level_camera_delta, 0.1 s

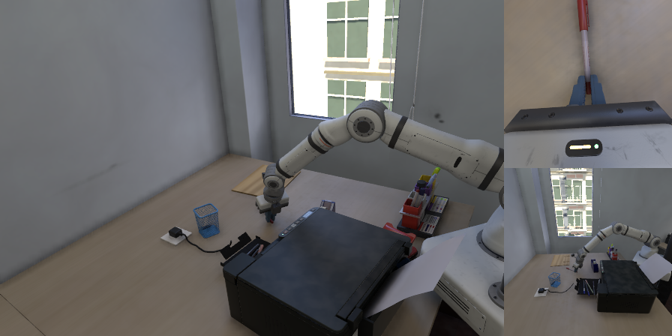R -3 770 1182, -12 94 33, 93 0 36, 9. Base. Camera 785, -4 43 90, 100 9 0

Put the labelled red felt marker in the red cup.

R500501500500500500497 B500500500
